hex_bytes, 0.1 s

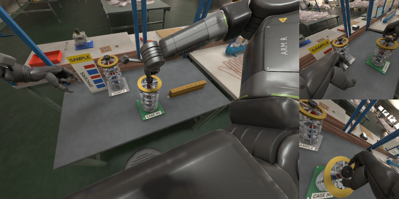R 1 383 410, 0 100 0, 4 0 100, 30, tips 15 16 124, 15 78 125, 6 43 73, -10 41 64, -22 40 57. L -344 341 315, 50 86 -7, -16 1 -99, 28, tips 15 -17 124, 15 -77 125, 6 -44 74, -10 -40 66, -22 -39 60. Base. Head -21 54. Camera 683, 0 82 57, 100 -1 0

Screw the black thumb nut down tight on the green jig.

8007FF8068027FE59EAF78008008008008008008008008008008008008008008008027FC802800800800B4C800800800800800800800800800800800800800800800800800800800800
